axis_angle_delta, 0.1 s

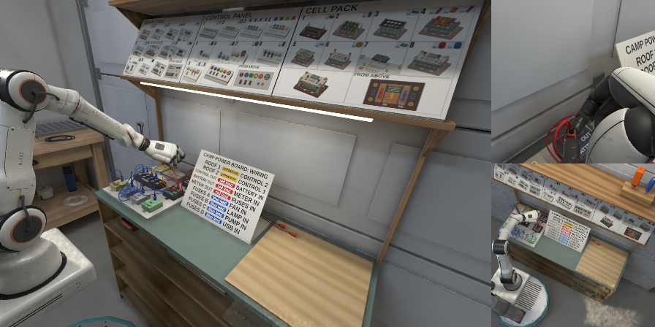R 719 137 166, 53 23 -82, 52 -85 10, 0, tips 24 53 154, 26 81 156, 9 64 89, -14 61 79, -31 59 72. Base. Camera 6 -764 662, 77 49 -40, 56 -83 6

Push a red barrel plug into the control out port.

position: 3.3 1.7 -3.9; rotation: 0.96 -0.08 -0.25 4.8; thumb: 0.2 1.5 -0.7; index: 0.3 -1.5 -0.8; middle: 0.0 0.0 0.0; ring: -0.1 0.0 0.0; little: 0.1 0.0 0.0
base: 0.0 0.0 0.0
